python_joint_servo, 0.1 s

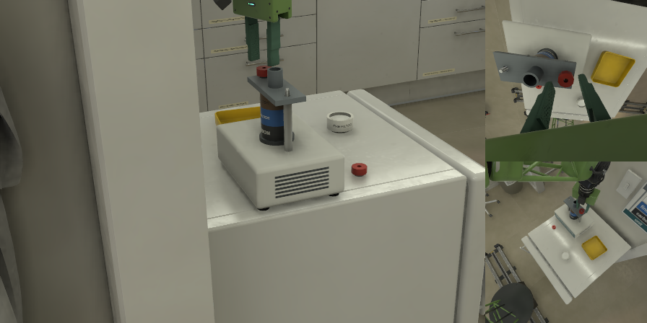R joints 9 44 78 0 58 162, 976 -152 216, 0 0 -100, 15 -99 0, 43. Torso joints 664. Base. Camera 1713 963 627, -47 -78 -42, -84 54 -4
arm.servo_j([0.165, 0.767, 1.354, 0.003, 1.020, 2.820])
arm.gripper.move(0.043)
torso.move(0.664)
base.move(0.000, 0.000, 0.000)

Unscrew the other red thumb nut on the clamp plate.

arm.servo_j([0.165, 0.776, 1.363, 0.003, 1.003, 2.820])
arm.gripper.move(0.039)
